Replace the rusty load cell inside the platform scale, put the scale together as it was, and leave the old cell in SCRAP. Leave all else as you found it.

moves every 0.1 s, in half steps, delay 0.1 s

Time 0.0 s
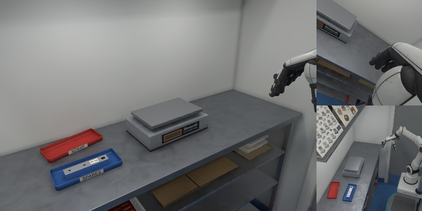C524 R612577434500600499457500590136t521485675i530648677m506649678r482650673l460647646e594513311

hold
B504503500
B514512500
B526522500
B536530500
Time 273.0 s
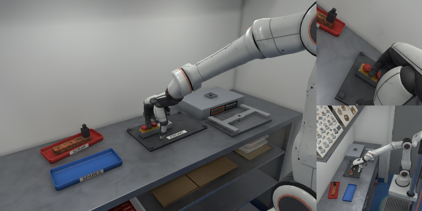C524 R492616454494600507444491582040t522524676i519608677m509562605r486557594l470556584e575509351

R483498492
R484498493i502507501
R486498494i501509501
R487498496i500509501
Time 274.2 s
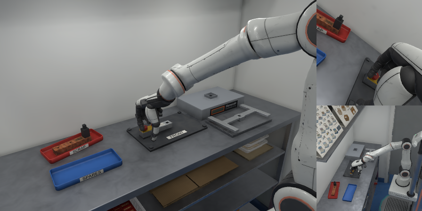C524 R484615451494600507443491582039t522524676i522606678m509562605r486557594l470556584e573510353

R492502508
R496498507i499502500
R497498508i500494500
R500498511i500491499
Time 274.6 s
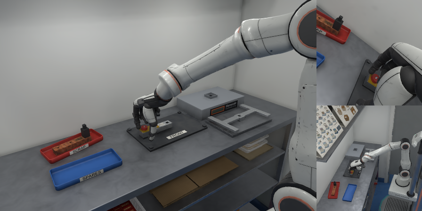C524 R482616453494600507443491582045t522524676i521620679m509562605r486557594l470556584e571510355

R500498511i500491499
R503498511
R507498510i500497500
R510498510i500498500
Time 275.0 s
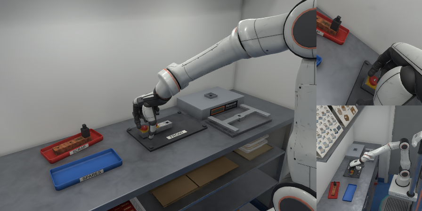C524 R481616456494600507443491582041t522524676i521610678m509562605r486557594l470556584e570510357

R510498510
R513500510i499498500
R516500507
R517500506
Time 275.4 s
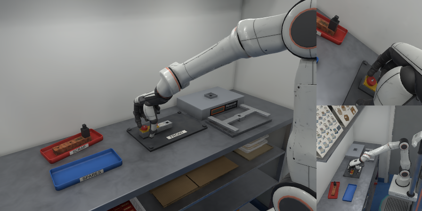C524 R482615458494600507442491581040t522524676i522610678m509562605r486557594l470556584e570510357

R518502507i498497500
R521504507
R518504504i498494500
R511504500
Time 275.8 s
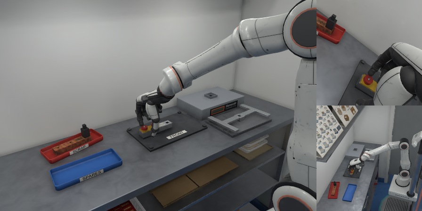C524 R485615459493600507442490581042t522524676i521613678m509562605r486557594l470556584e570510357

Ri499492499
Ri500491499
hold
R506504500499500499500t500504501i501497500
R500504508497496497500t499510501i501499500
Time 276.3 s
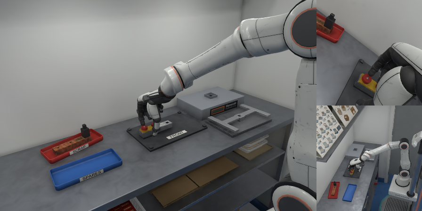C524 R485615460493600507442490581041t522524676i520612678m509562605r486557594l470556584e571510357

R497504514497490497500t500512500
R494504514496482496500t500502499i501495499r500500499
R492500511496474496500t500504499i501488499m500500497r500500497l501500498
R489498509497468497500t500501500i500498500m500500501r500499500l501500500
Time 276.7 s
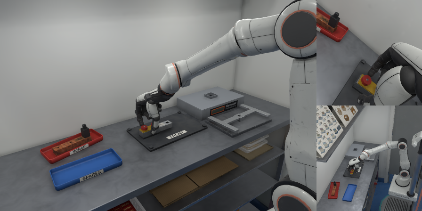C524 R484616462496600505434494575030t522533676i521608678m509562605r486557593l470556584e568511361

R487498510497466497500i500497501r500500501
R489498509497470497500t500502501i500497501
R493500507497478497500i500495500
R497498503500488500500t500501500i500494500
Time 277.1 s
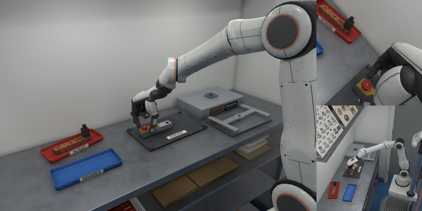C524 R481616464498600502418498558024t521536677i522602678m509561606r486557594l470556584e565513367

Rt500506499i500493499m500500499
Rt501515496i501485496m500500496r500501496l500500497
Rt500501500i500498500m499500500r499500500l500500501
Rt499495501i499502501r500500501
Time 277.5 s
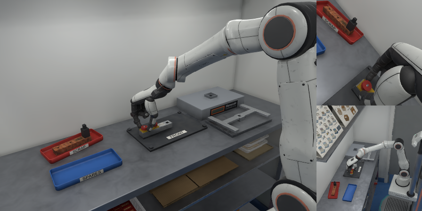C524 R481616464498600502416498555013t522543676i522593677m509561604r486557593l470556583e564513369

R500496500499500501500t500501500i500498500m500500501r500500501l500500501
R499494499t501514497i501486497m500500496r500500496l500500496
R500494500t502524493i503478493l501500496
Rt500498501i499503501m500501502r500500502l501500501
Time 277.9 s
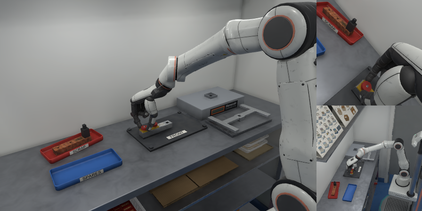C524 R481616464498600501417498555009t522545675i522589677m509561602r486557591l469556582e564513369

Rt500506499i500495499m500501501r500500501l501500501
Rt502516495i502487496m500501497r500501497l500501498
Rt502522493i503480494m500500495r500500496l501500496
Rm500500496r500500496l501501496
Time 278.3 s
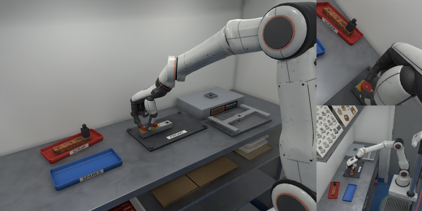C524 R481616465498600501417498555009t522545676i522589677m509562600r486558589l470557581e564513369

Rt502522493i503480494m500500496r500501496l501501497
Rm500500496r500501496l500501497
Rm500500496r500501496l500501497
Rm500500496r500501496l500501497
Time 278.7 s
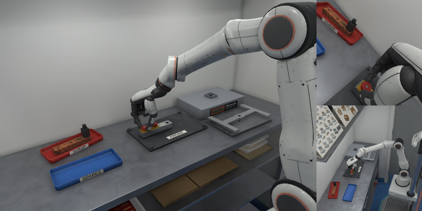C524 R481616465498600501417498555008t522545676i523588677m509562595r486558585l470558576e564513369

R501498499500502500500m500500496r499501496l500501497
R501498499500512500500m500501496r499501497
R501498499500524500500t501519494i502484495r499502498l500501498
R501498499500530500500t501516495i501487496m500501498
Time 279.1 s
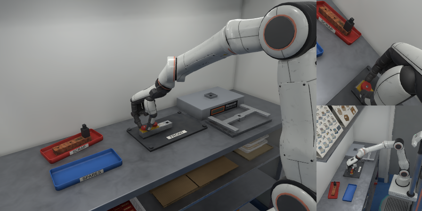C524 R481616465498600501419498558009t522545676i523588677m509563591r486559581l469559573e565513368

R501498499500532500500t502519494i501485495m500501499r500502499
R501498499500532500500t504521494i502482494
R503498500500532500500t505522493i502481493
R501498499500532500500t506523493i503480493
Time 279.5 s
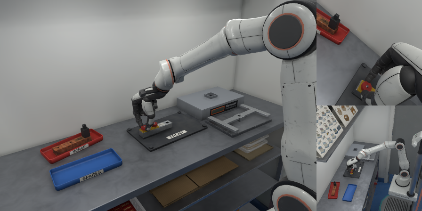C524 R480616464497600501437498578008t519546675i522588677m509564589r486561579l469560572e565512365

R501498499501532499500i503481494
R501498499501532499500
R501498499500532500500
R501498499500532500500t509523493
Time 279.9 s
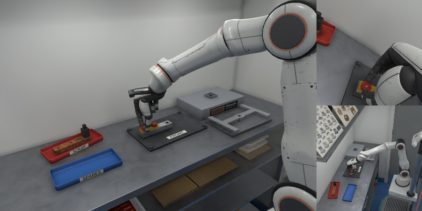C524 R480616464498600502457497590008t517547675i523588677m509564589r486561579l469560572e564512364

R501498499501532499500
R501498499501532499500
R501498499500530500500
R503498500499520499500
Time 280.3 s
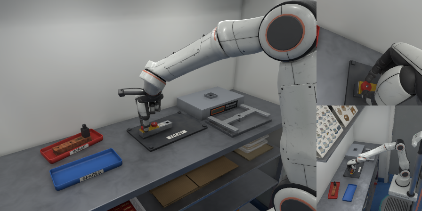C524 R480616464498600503476497597007t517547675i523588677m509564589r486561579l469560572e562512364

hold
Rt510522493
hold
hold
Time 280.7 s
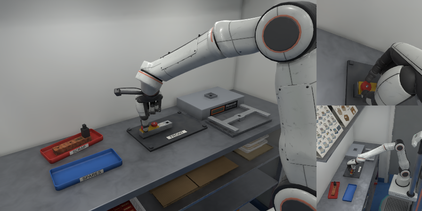C524 R480616465499600502485497599007t518547675i523588677m509564589r486561579l469560572e561513364

R501498499t511523493
Rt506511497i501490497
Rt499500500i500499500
Rt499499500i500501500
Rt500499500i500502500
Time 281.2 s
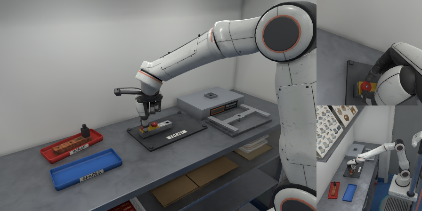C524 R480616465499600502485497599010t517546676i523589677m509564589r486561579l469560572e560513364

Rt501498500i500502500
Rt501498500i500502500
Rt501496500i500503500
Rt501495500i500503500m500499504r500499502l500499502
Rt502495500i499502500m500499508r500495505l501496504
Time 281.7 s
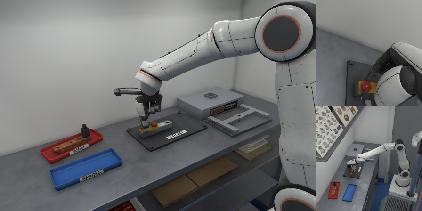C524 R480616464499600502485498599014t518543676i523592677m509564589r486561579l469560572e560513364

Rt502496501i499502501m500499508r500497508l500498506
Rt502498501r500499505l502497506
Rm500500503r500500504l501499507
R503488500t501500500m500500503r500500503l501499506
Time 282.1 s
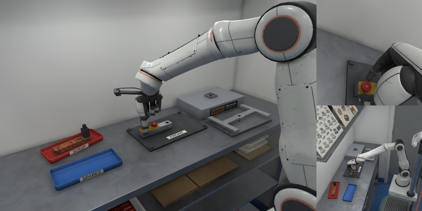C524 R480616464499600502485498599021t520537677i522596678m509563597r486558587l470555579e560513364

R503474500t501500500i499500500m499500503r500500503
R501462499m499500503r500500503
R501462499m500500503r500500503
R487466499500496500500t500498500i500502500m500500503r500500503
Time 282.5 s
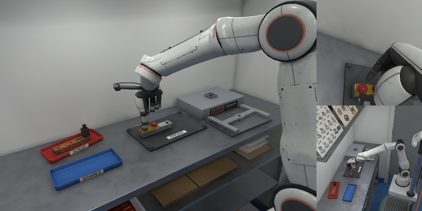C524 R480610465499600503485497599021t521537677i521596678m509562601r486557591l470555584e562512363

R465470499500488500500m500500503
R435476500500480500500m500500503
R412482500500474500500
R398488500499468499500
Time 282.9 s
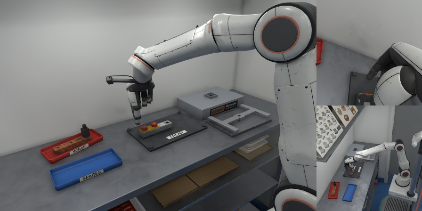C524 R470604465499600502474498597024t521535677i521599678m509562604r486557593l470555584e560513364

R395490500497466500500
R395490500499468501500
R393490500500468503500
R395490500500468503500
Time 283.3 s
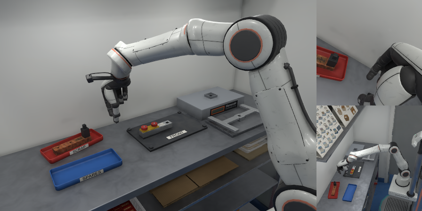C524 R447603465501600501452500588024t521535677i521599678m509562605r486557593l470555584e548518372

R397490502500468503500
R407490500500470503500
R431492499499478504500
R456492499499486504500
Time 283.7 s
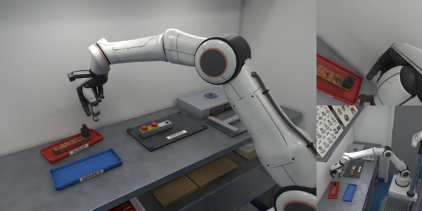C524 R425601464502600500433501574024t521535677i521599678m509562605r486557593l470555584e535528380

R483496500
hold
hold
hold
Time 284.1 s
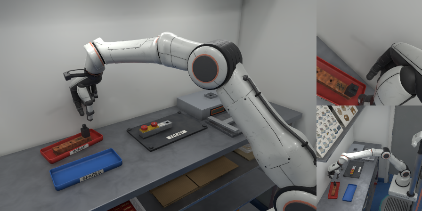C524 R421601464501600500430501572024t521535677i521599678m509562605r486557593l470555584e531532383

hold
hold
R504496501
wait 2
R501498499
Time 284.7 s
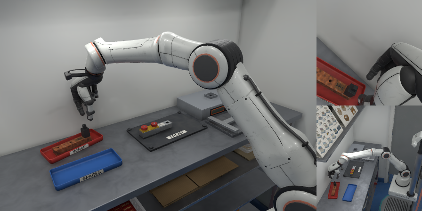C524 R421601465500600500430500572024t521535677i521599678m509562605r486557593l470555584e531531383

hold
R500500497
R493512490
R486526480
R489544483
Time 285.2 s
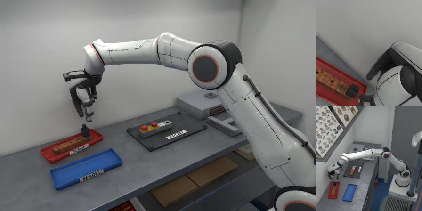C524 R420603463500600499430501572024t521535677i521599678m509562605r486557593l470555584e531532383

R497556494
R503558500
R503548500
R504528499
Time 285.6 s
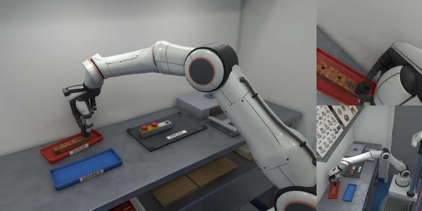C524 R419615462501600499430501572024t521535677i521599678m509562605r486557593l470555584e529533383

hold
R503496500501500501500
R501496499t501503500i500496500
Rt500509500i500490500
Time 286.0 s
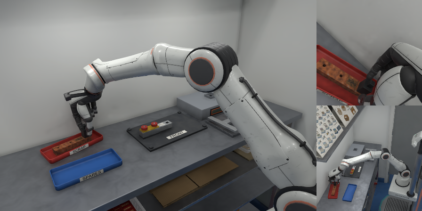C524 R419618462500600500430500572024t521535677i521599678m509562605r486557593l470555584e529533383

Rt500512500i501487500
Rt500501500i500497499
Rt501506499i501493498m500500499r500500499l500501499
Rt501511497i501488497m500499495r500500496l501501496
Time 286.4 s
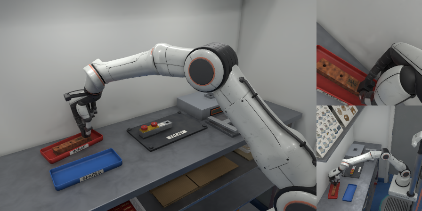C524 R419618462500600500430500572012t521543677i522589678m509562605r486557593l470555584e529533383

Rt501515496i502485496
Rm500500495r500500496l501501496
Rt501515496i502485495m500500495r500500496l501501497
Rr500500496l501501497
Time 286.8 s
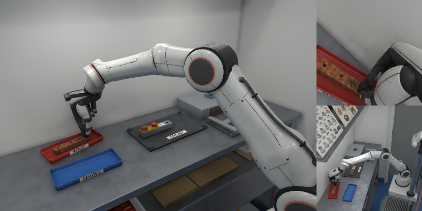C524 R419618462500600500430500572008t521545676i522587678m509562599r486557589l470557580e529533383

Rm500500496r500501496l500501497
R503494500m500500496r500501496l500501497
R503482500
R503470500m500500496r499501496l500501497
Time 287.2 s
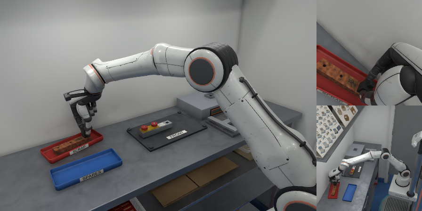C524 R419617462500600500430500572008t521545676i522586678m510562594r486558584l470558576e529533383

R503462500
R507464499m500501497r499502498l500501498
R530466504500502500500
R557470511m499502498r500502499l500500499
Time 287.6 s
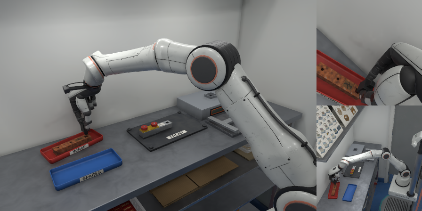C524 R420610462500600500430500572009t521545676i522586678m510563590r486559580l469559573e530532382

R585474520500504500500
R603482521500506500500
R610486522500506500500
R612488524499506499500
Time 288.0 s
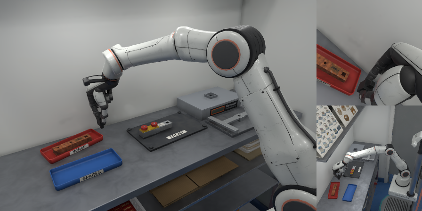C524 R439606467499600501433499574009t521545676i522586678m509564589r486561580l469559572e541524379

R609488524499506499500
R609488524499506499500
R609486524499506499500
R612486524500506497500
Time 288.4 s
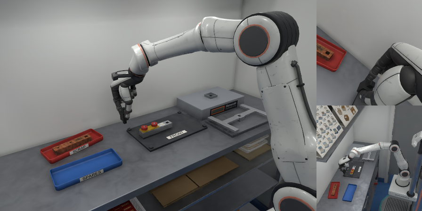C524 R462603472499600500436499577009t521545676i522586678m509564589r486561580l469559572e554517374

R612488524500506497500
R609488524499506499500
R603490524499504499500
R596492520500504497500
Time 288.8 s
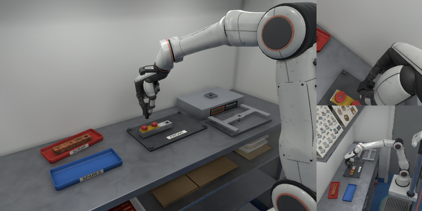C524 R486601478499600500440499580009t521545676i522586678m509564589r486561580l469559572e564513369

R576500517500504497500
R558506513
R542518508499502499500
R535526507
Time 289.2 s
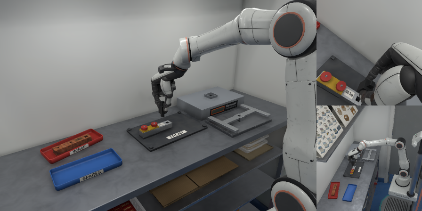C524 R500601481499600500441499581009t521545676i522586678m509564589r486561580l469559572e569512367

R521524504500502497500
R508516500
R500508497
hold
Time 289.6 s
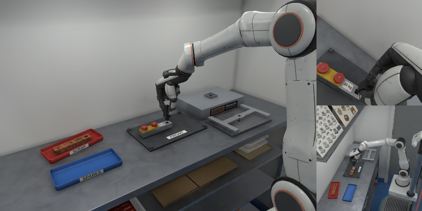C524 R505607482500600500442500582009t521545676i522586678m509564589r486561580l469559572e569512367

hold
hold
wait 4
R500498497500502500500
R500500497496504499500
